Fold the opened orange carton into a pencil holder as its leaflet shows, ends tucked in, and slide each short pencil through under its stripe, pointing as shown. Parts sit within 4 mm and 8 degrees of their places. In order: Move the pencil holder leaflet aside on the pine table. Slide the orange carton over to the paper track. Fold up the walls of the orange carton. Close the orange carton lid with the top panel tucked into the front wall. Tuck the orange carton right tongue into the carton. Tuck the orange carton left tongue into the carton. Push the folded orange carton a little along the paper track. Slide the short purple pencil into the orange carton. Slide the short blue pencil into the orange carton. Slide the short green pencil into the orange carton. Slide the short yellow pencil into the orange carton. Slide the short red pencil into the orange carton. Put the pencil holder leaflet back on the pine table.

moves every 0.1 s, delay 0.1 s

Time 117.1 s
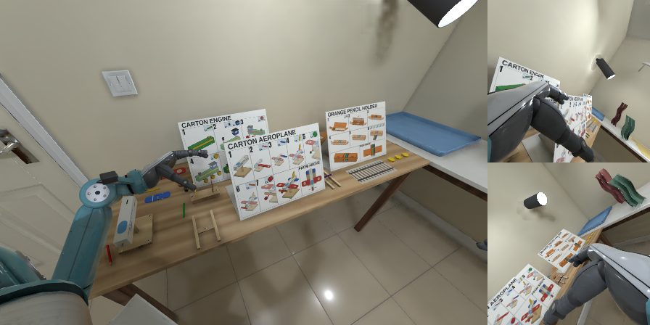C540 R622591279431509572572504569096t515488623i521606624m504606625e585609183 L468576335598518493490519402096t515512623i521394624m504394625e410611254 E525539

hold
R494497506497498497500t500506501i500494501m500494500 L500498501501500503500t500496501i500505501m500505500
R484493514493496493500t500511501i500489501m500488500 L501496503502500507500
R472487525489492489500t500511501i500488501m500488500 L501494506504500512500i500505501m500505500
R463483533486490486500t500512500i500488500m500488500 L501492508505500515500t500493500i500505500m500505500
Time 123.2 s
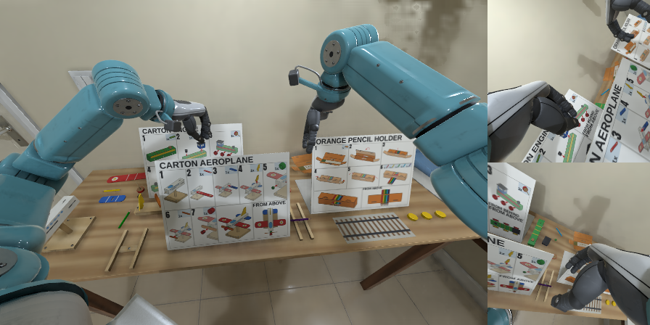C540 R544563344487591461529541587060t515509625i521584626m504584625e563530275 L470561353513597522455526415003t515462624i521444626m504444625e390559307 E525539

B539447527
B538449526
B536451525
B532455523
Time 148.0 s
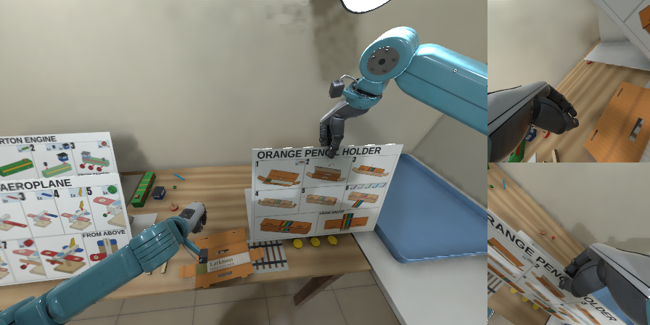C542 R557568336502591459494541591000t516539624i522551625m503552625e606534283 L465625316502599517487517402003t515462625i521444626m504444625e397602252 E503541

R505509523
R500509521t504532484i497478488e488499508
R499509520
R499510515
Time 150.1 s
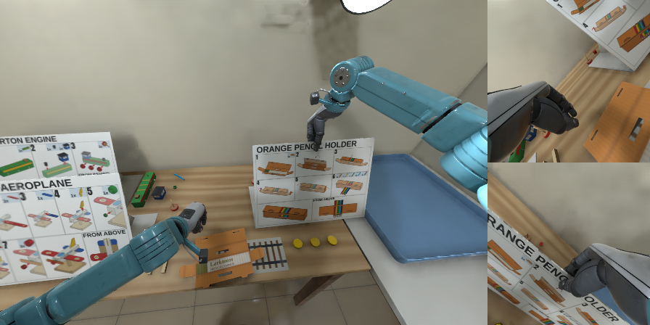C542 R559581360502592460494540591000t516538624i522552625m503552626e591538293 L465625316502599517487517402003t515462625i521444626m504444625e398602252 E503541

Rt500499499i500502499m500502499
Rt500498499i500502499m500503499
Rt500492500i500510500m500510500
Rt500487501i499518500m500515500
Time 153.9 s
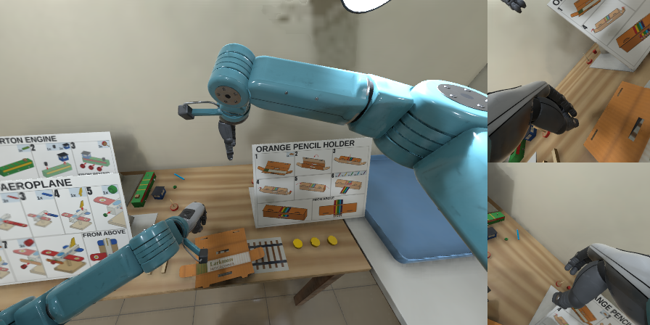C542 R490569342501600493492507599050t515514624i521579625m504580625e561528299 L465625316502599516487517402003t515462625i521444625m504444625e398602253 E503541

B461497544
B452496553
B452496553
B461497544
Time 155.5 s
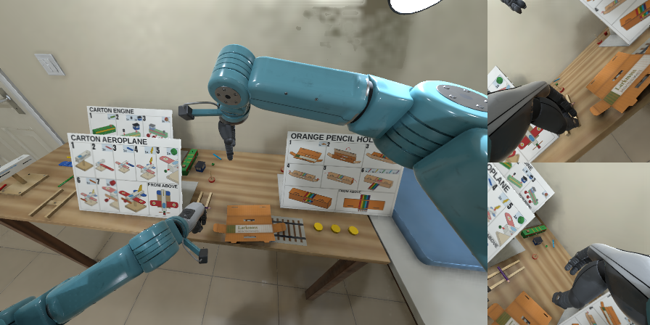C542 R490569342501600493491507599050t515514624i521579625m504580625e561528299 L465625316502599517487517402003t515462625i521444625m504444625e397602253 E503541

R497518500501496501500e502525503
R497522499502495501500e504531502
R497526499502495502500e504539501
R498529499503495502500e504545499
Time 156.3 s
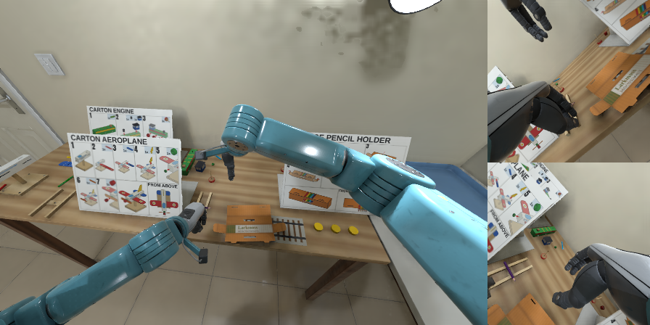C542 R489590342496600500479499598050t515514624i521579625m504580625e564558298 L465625316502599517487517402003t515462625i521444625m504444625e397602252 E503541

R514533498504503502500e504555477
R518532498505504501500e504552473
R521531497504506500500e504547471
R524530496503507499500e503542470
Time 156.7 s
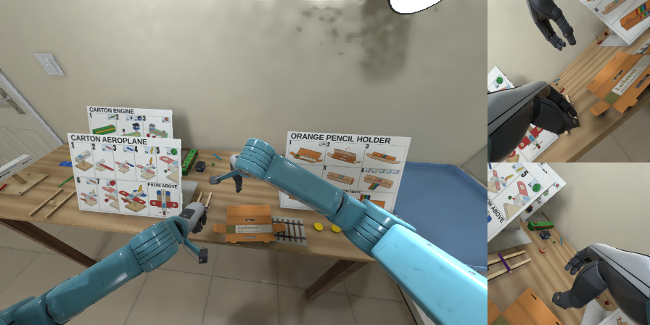C542 R495603341493600506483493598050t515514624i521579625m504580625e565581289 L465625316502599517487517402003t515462625i521444625m504444625e397602253 E503541

R526528495502508498500e503537470
R526525494502508498500e502531471
R524521494502507497500e502525474
R520517494501506497500e501518479
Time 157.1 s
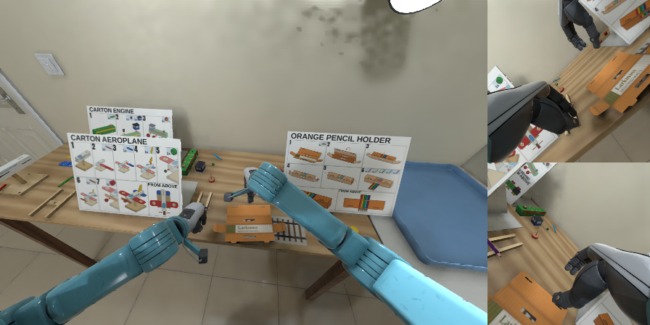C542 R505614339496599510494490599050t515514624i521579625m504580625e566596277 L465625316502599517487517402003t515462625i521444626m504444625e397602252 E503541

R515513495500505498500e500513484
R509508497500503498500e500508490
R504504498
hold
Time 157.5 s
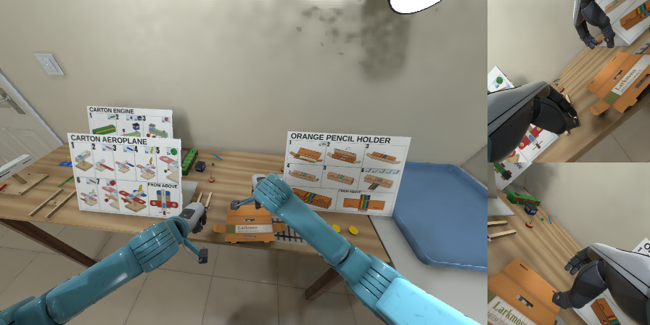C542 R511619337500599511499489599050t515514624i521579625m504580625e567602270 L465625316502599517487517402003t515462625i521444625m504444625e397602253 E503541

R500500500
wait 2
R500502500t500497500i500503500m500503500 L505501500503507500500
R500504500 L510502500505515499500
R500506500 L514503500508523499500
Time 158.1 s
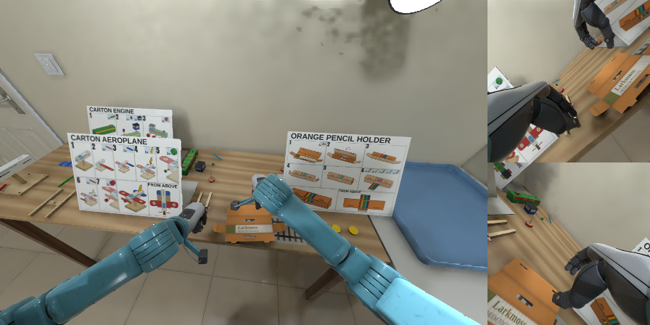C542 R511619337500599510499490599050t515514624i521579625m504580625e567602270 L466625316502598518484518403003t515462625i521444626m504444625e397602252 E503541

R500506500 L517503501510529499500
R500507500 L520504501511533498500
R500507500 L521504501511534498500
R500508501499500500500 L522505501512535498500
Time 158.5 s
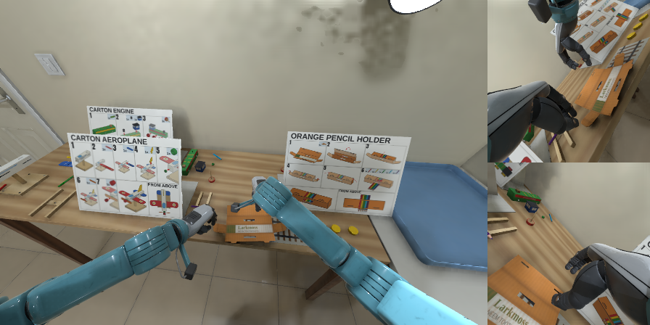C542 R511622337500599510499490599055t515512624i521582625m504582625e567603269 L473626317512595528449530419003t515462625i521444625m504444625e389596252 E503541

R500509501 L522505501512536498500
R499509500 L521504502511536497500
R500508500 L520503502511534497500
R500506500 L517502503510528498500
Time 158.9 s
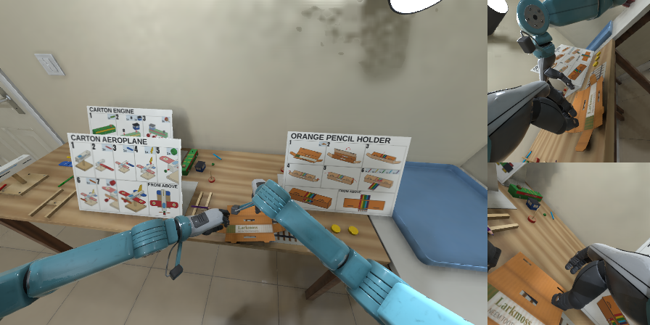C542 R511625337500600509499491600055t515512624i521582625m504582625e567604268 L483628317530590533419542460003t515462625i521444625m504444625e384585261 E503541

R500505500 L513502503508523498500
R500504500499500501500 L511502503506520499500
R500504500 L509502504506517500500
R500504500 L509502503505516500500
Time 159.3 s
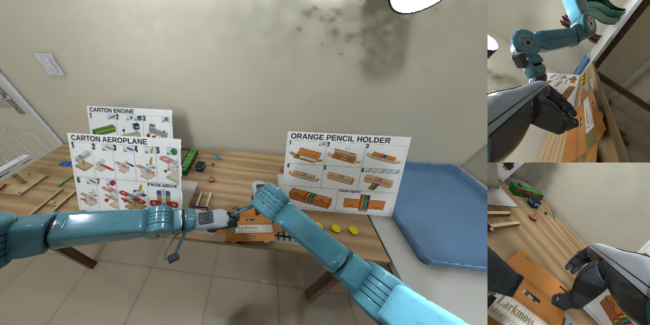C542 R511627337500600509499491600055t515512624i521582625m504582625e567604267 L490629318544584531412548496003t515462625i521444625m504444625e387568281 E503541

R500503500 L506502501503512500500
L503502500502507500500
L502501499501503500500
L501500500
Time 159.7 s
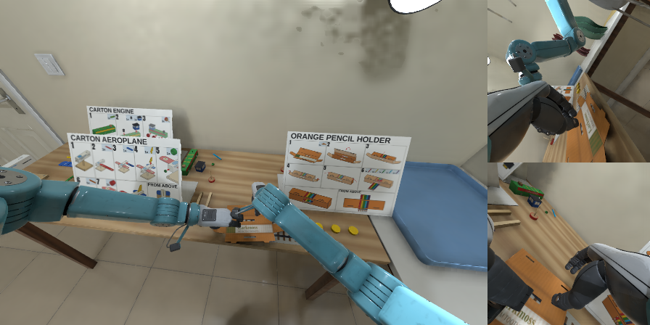C542 R511629337500600508500492600055t515512624i521582625m504582625e567605266 L492630318550582528413548514003t515462625i521444625m504444625e395557291 E503541

R500500500
hold
hold
R500509501495500500500 L505508500
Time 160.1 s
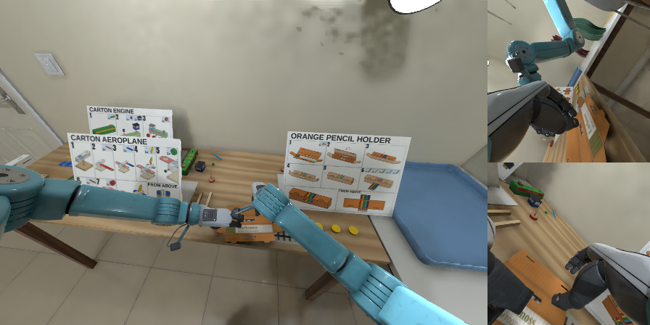C542 R511629337499600509500491600055t515512624i521582625m504582625e567605266 L493630318550582527413548515003t515462625i521444626m504444625e395557292 E503541

R500518502491500500500 L510516500
R500519503491500500500 L510519500
R500516502494500500500 L508516501
R500513501496499500500 L504514500
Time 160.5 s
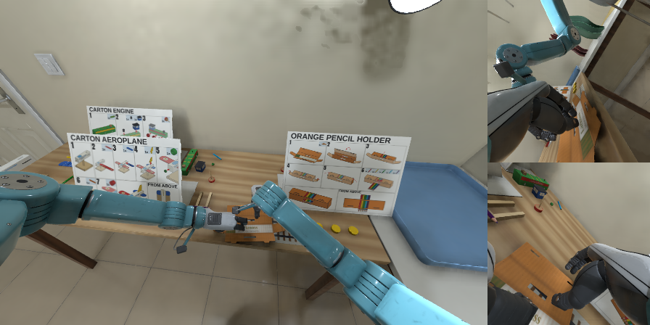C542 R511635337499600498500502600055t515512624i521582625m504582625e565604267 L496635318550582527413548515003t515462625i521444625m504444625e398561292 E503541

R500511500 L501512500
R500507500 L500507500
hold
Lt502504501
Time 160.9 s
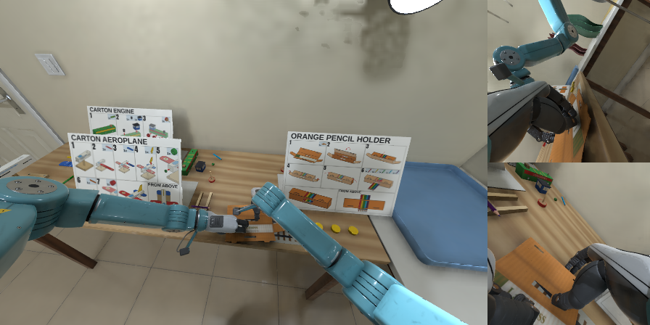C542 R511639338500600496499504600055t515512624i521582625m504582625e565604267 L497639319550582528413548515000t514459624i521444625m504444625e400565293 E503541

hold
Lt502505501
Lt503506502
hold
R500500501 Lt503507502
Lt503507502
Lt503508502
Lt504508502
hold
Lt504508503
Rt500506500i500495500m500495500 Lt504509503
R501500500
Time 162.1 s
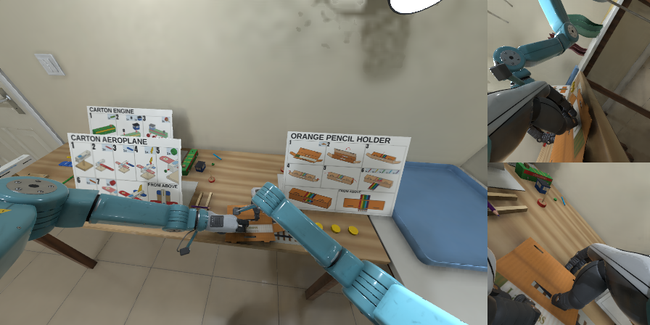C542 R511639338500600496499504600055t515512624i521582625m504582625e565604267 L497638319550582528413548515001t515460624i521444625m504444625e400565293 E503541

Ri500495500
Rt500504500i500495500m500496500 Lt504509502
Rt500504500i500495500m500496500 Lt504510502
Ri500495500m500496500
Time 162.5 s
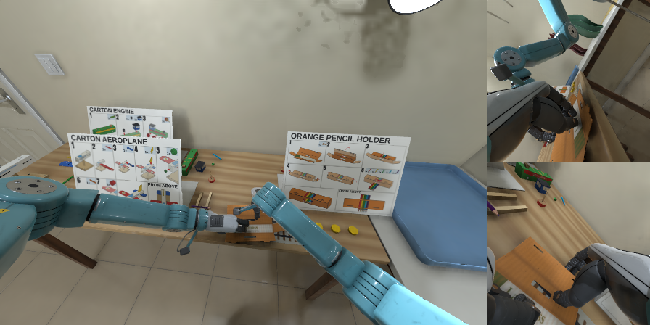C542 R511639338500600496499504600044t516517624i521576625m504577625e565604267 L497638319550582528414548515001t515460624i521444625m504444625e400565293 E503541

Rt500504500i501500500m500496500
Rt500504500i500501500m500496500
Rt499504500m500496501 Lt504510502
Rt499504500m500496500
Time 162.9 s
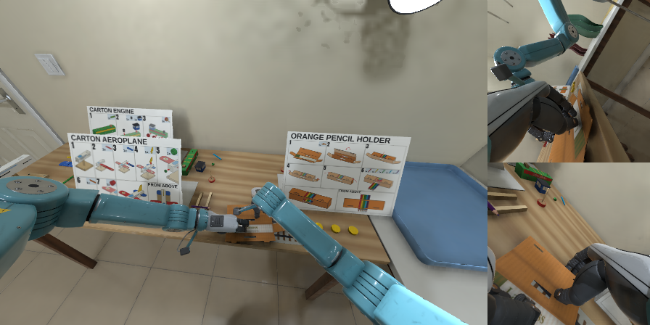C542 R511639338500600496499504600036t516522624i521574626m504572625e565604267 L497638319550582528414548515002t515461624i521444625m504444625e400565293 E503541

Rt500504500m500495500
Rt500505500m500494500 L499505499t504510503
Rt500505500 Lt504511503
Rt500504500m500495500
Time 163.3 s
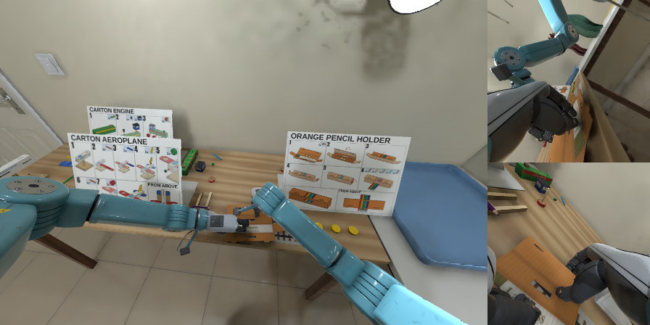C542 R511639338500600496499504600029t515527625i521574626m504567625e565604267 L497638319550582528414548515002t515461624i521444625m504444625e400565293 E503541

Rt500504500m500494500
Rt500504500m500494500
Rt500504500m500494500
Rt500504500
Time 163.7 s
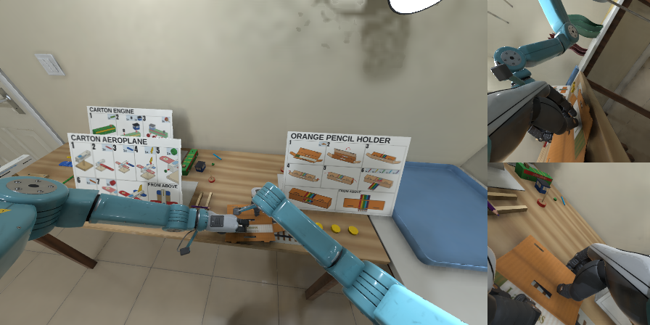C542 R511639338500600496499504600021t515532625i521574626m504561626e565604267 L497638319550582528414548515002t515461624i521444625m504444625e400565293 E503541

Rt500504500m500500499
Rt500502499i500497500m500498499
Rt500506498i500495499m500497498
Rt501509497i500493499m500495498 Lt505512503
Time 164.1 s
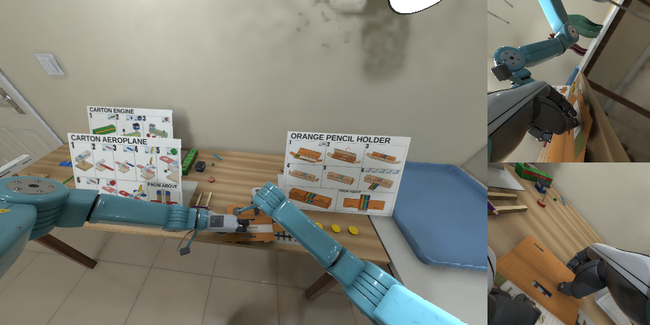C542 R511639338500600496499504600017t515534625i521574626m504559626e565604267 L497638319550582528414548515002t515461624i521444625m504444625e400565293 E503541

R500500500
R500500499i500496500m500495499
R500500499t500506498i500497499
R500500498501500500500m500494498
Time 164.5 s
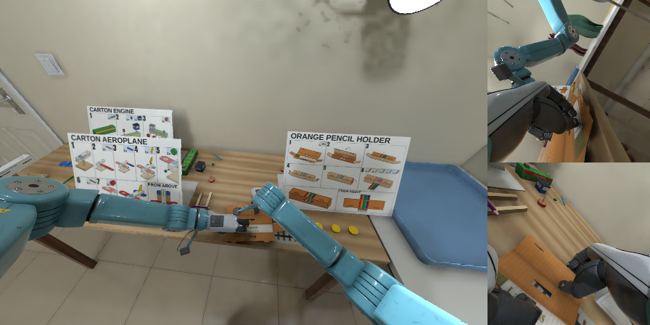C542 R511639337499600496499504600008t516539623i521567625m504557625e565604267 L497638319550582528414548515002t515462624i521444625m504444625e400565293 E503541

R500500498m500494498
R500500497502501500500
R500499497503501500500
R500498496504500500500
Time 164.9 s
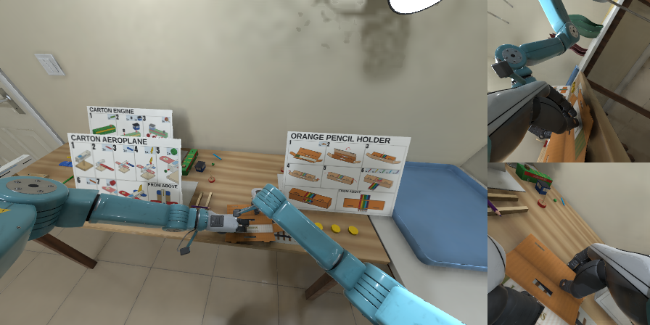C542 R511638337499600497499503600004t515541622i521565624m504556626e566605266 L497638319550582528414548515002t515462625i521444625m504444625e400565293 E503541

R500498496505500500500m500494497 Lt504511502
R500498495506500500500
R500497495504500500500
R499496496500500500500t501501500
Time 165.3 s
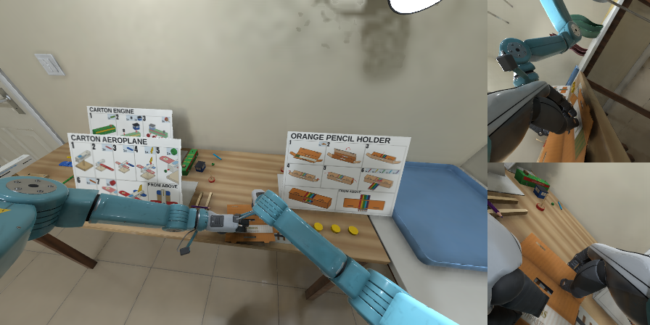C542 R511637335499600504499496600003t515542622i521565624m504556625e567607263 L497638319550582528414548515002t516461624i521444625m504444625e400565293 E503541

R500497496503500500500
R500499494513500500500i500499500e511505487
R500501491521501500500
R500502490525501500500t500502500
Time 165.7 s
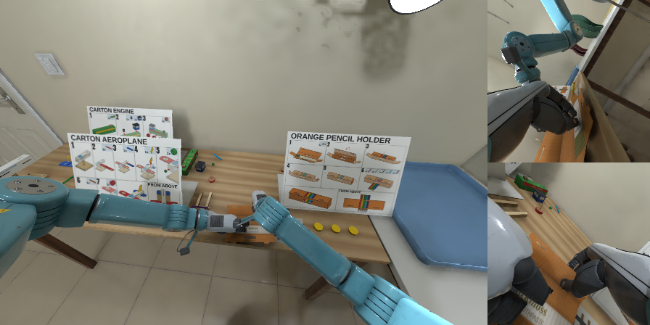C542 R511636334499599513499487599003t515542622i521565624m504555625e570608261 L497638319550582528414548515002t516461624i521444625m504444625e400565293 E503541

R499503490525500500500m501494497
R499503491522499500500 Lt502511502
R499504491519500500500m501493497
R499505492517500500500i500499500
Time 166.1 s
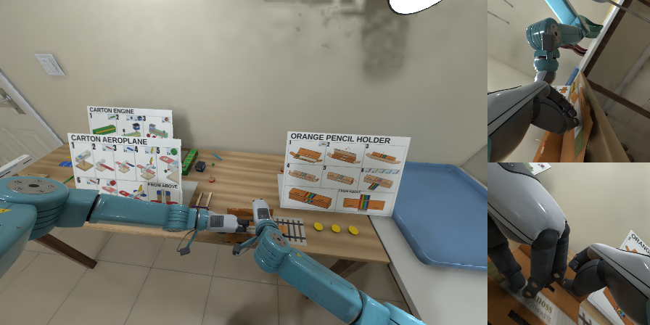C542 R511636331500589545499455589002t515542623i521564624m504555625e574612250 L497638319550582528414548515002t516461624i521444625m504444625e400565293 E503541

R499505493515500501500 Lt502511503
R499504494514500501500t500502499e504502490
R499504495511500500500t500503499 Lt501511503
R499503496507499500500
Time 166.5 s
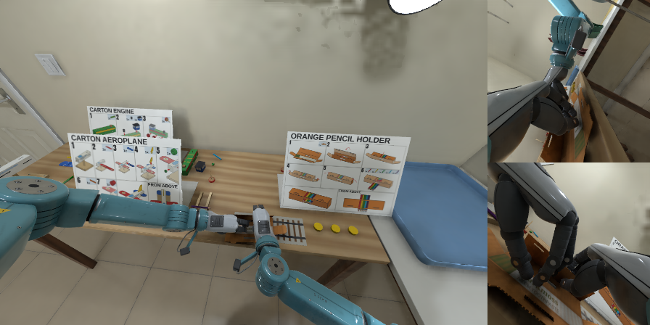C542 R511637329499577563500437577001t515542623i521563624m505554625e576614243 L497638319550582528414548515002t516461624i521444625m504444625e400565293 E503541

R499501498
R499498500498500500500
R499493502493501500500t501503499
R499489503490500500500 Lt501510503
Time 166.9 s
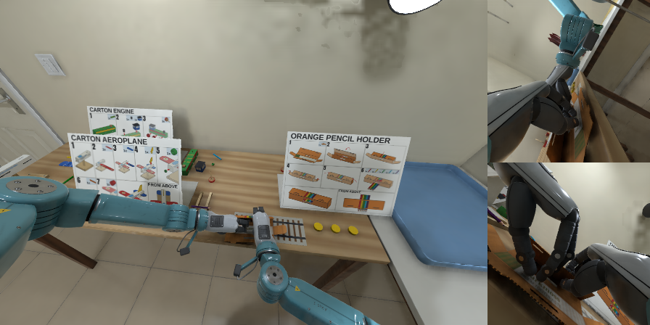C542 R511637328499574567499433574001t515542623i521563624m505554625e576614242 L497638319550582528414548515002t516461624i521444625m504444625e400565293 E503541

R500487503489500500500
R500488501490500500500
R499489499491500500500 Lt501511502
R500491498493500500500
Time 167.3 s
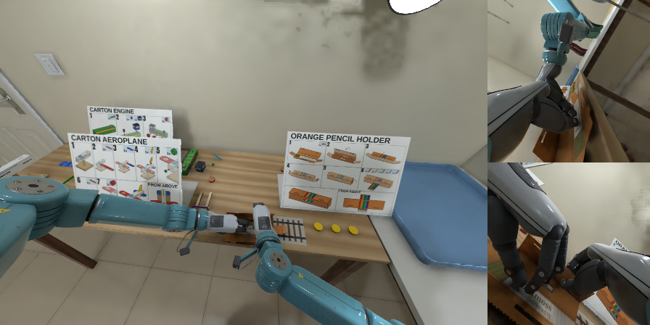C542 R511633328499583556500444583002t515541623i521563624m505553625e576613245 L497638319550582528414548515002t516461625i521444625m504444625e400565293 E503541

R500492497495500500500
R500493496497500500500 Lt501511502
R500495497t500505498m500495498
hold
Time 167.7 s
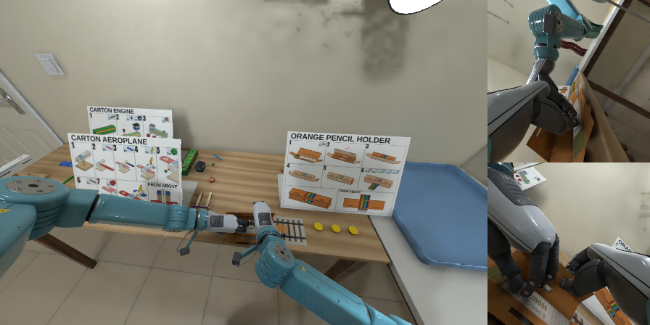C542 R511630327499587549499451587002t515541623i521563624m505553625e575613246 L497638319550582528414548515001t515461624i521444625m504444625e400565293 E503541

Lt501512503
hold
hold
hold
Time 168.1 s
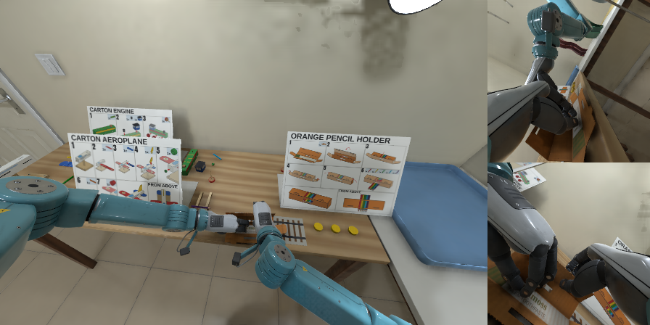C542 R511630326499587549499451587002t515541623i521563624m504553625e575613246 L497638319550582528414548515001t515461624i521444625m504444625e400565293 E503541

hold
R500499502493500500500t500504499m500497498
R500497504485500500500t500501500m500499500
R500495502481500500500t500499500i500501500m500501500 Lt501513502
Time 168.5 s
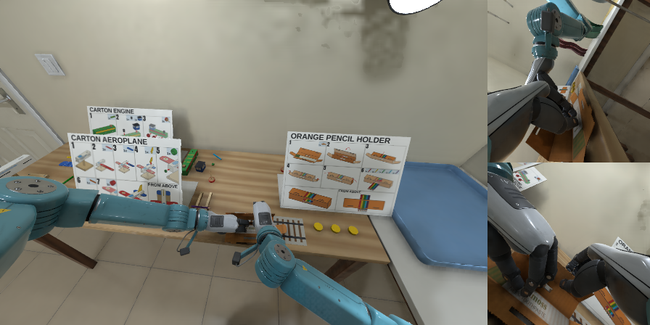C542 R511630327499589546499454589002t515541623i521563624m504553625e575613247 L497638319550582528414548515001t515461624i521444625m504444625e400565293 E503541

R500496498482500499500t500499500i500502500m500502500
R500498493487500499500t500498499i500503500m500502499e494497511
R500501490492500500500t500497500i500503500m500502499
R500504487497500500500t500490501i500508501m500509500
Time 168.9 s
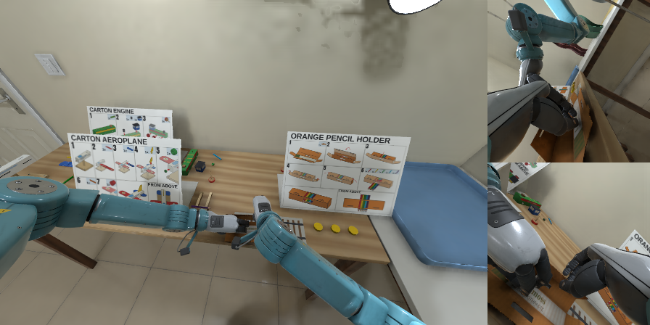C542 R511628325500597524499476597006t515539623i521565624m504556625e571611253 L497638319550582528414548515002t515461624i521444625m504444625e400565293 E503541

R500507486500500500500t500484501i500514501m500519500 Lt501512503
R500509488503500500500t500480501i500519502m500525499
R500510492505500500500t500479500i500521501m501527497 Lt501511503
R500511495506500500500t500479501i500517501m501526497
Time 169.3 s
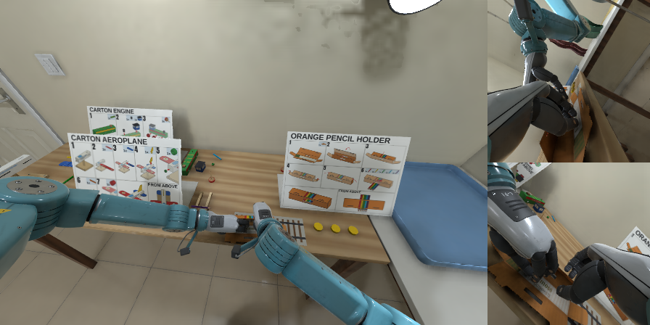C542 R511631320499597523499476597036t515525624i521579625m504574625e572612250 L497638319550582528414548515002t515462624i521444625m504444625e400565293 E503541

R500511497506500500500t500480500i500516500m501527496
R500508498504500500500t501483500i500511499m500523497
R500505500501500500500t500483498i500508498m499510501
R500504503496500500500t500486498i500507498m499499504 Lt501511503
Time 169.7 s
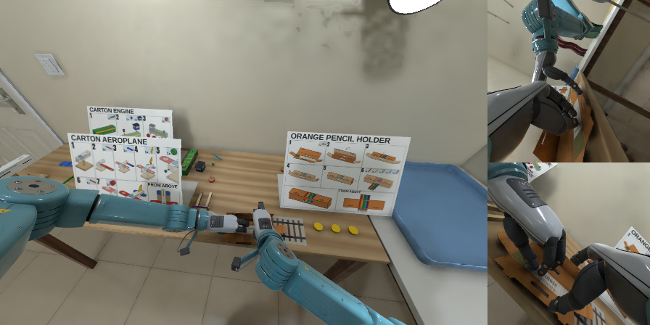C542 R511634318499595531499469595088t515501625i521602625m505607621e574613245 L497638319550582528414548515002t515461624i521444625m504444625e400565293 E503541

R500505505491500500500t500490498i500508497
R500505508487500500500t500497499
R500506511486500500500t500501500i500503499m500498501
R499506511487500500500i500501500
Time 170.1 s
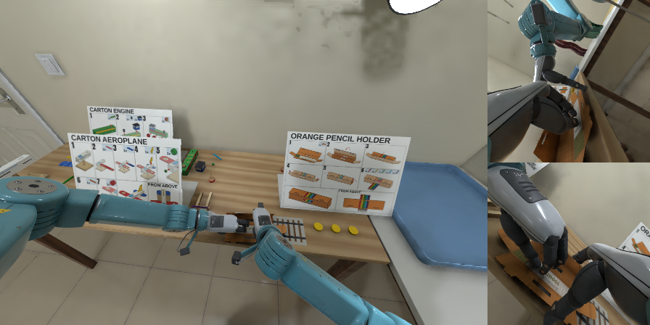C542 R511636319499598520499480598096t515487623i521606624m504606625e572613248 L497638319550582528414548515002t515461624i521444625m504444625e400565293 E503541

R500505509489500499500
R500503506492500500500t500502501i500499500e496495513
R500502504494500500500
R500502502496500500500t500505502
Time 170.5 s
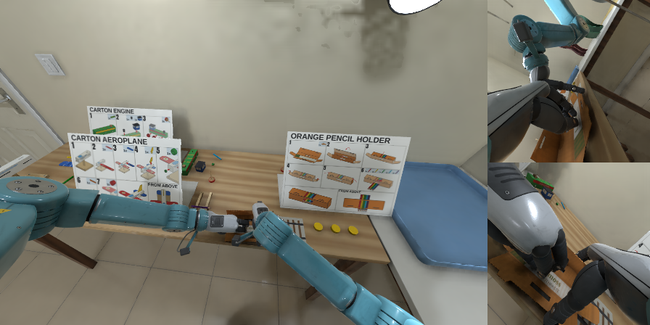C542 R511638322500600504499496600096t515485622i521606624m504605625e569611254 L497638319550582528414548515002t515461624i521444625m504444625e400565293 E503541

R500502501497500500500t501506502 Lt502511502
Rt501506502
Rt501506502
Rt500506502
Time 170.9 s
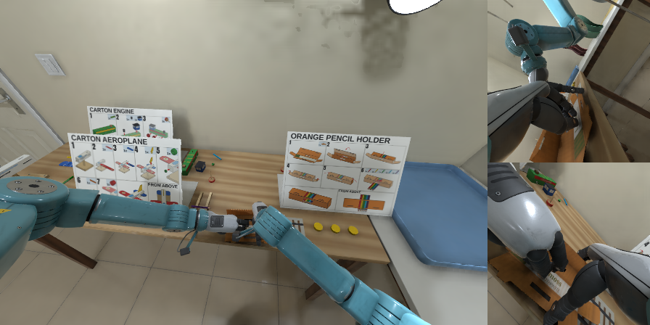C542 R511639322500600500499500600096t515486623i521606624m504605625e568610256 L497638319550582528414548515002t515461624i521444625m504444625e400565293 E503541

Rt500507502
hold
Ri501499500
Rt501507502 Lt502511503
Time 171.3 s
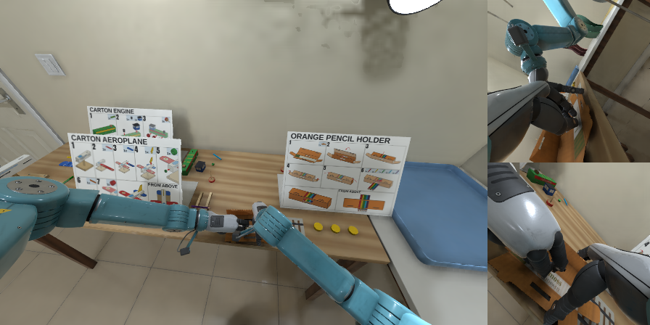C542 R511639322500600500499500600096t515488623i521606624m504605625e568610256 L497638319550582528414548515002t515461624i521444625m504444625e400565293 E503541

hold
Rt500502501i500501501
Rt500500499
Rt500499500 Lt503511502
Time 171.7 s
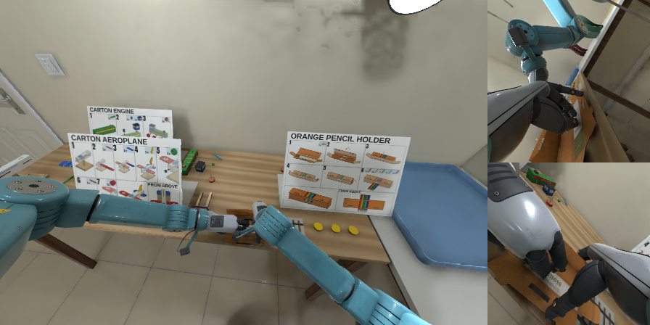C542 R511639322500600500499500600096t516493625i522605624m504605625e568610256 L497638319550582528414548515002t515461624i521444625m504444625e400565293 E503541

Rt500498499
Rt500498499i499500500
R500501499t500497499
R500500496500502500500t500497499
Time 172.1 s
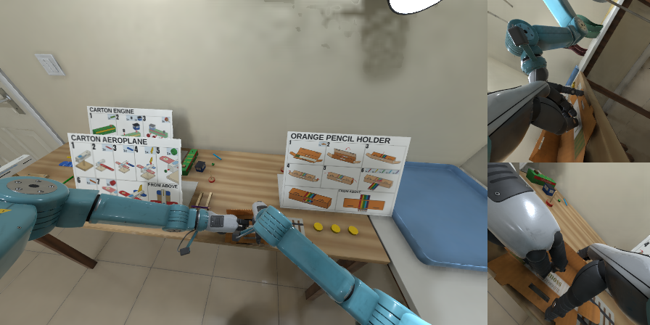C542 R511639322500600500499500600096t515492624i521606624m504605625e568610256 L497638319550582528414548515002t515461624i521444625m504444625e400565293 E503541

R501500494500503500500t500497499i500499500
R501500494
R500501495501501500500t500499500
hold
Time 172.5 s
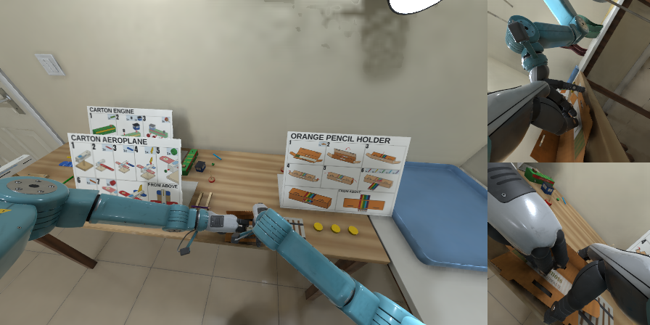C542 R512639320500600500502500600096t515489623i521605624m504605625e568611254 L497638319550582528414548515002t515461624i521444625m504444625e400565293 E503541

R500501499502500500500i500498501
R500501501i500496501
R500501503t500501500i500499501
R500501505
